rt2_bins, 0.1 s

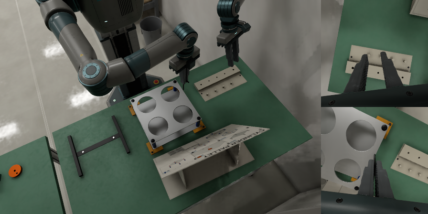R 508 141 196, 2 0 -100, -27 96 0, 4. L 529 389 200, 32 10 -94, 31 -95 1, 29. Base. Camera 1015 -159 1013, -46 15 -87, 44 90 -7

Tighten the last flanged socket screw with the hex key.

0 115 129 128 128 128 151 255 128 128 128 128 128 128 198 128 128 128
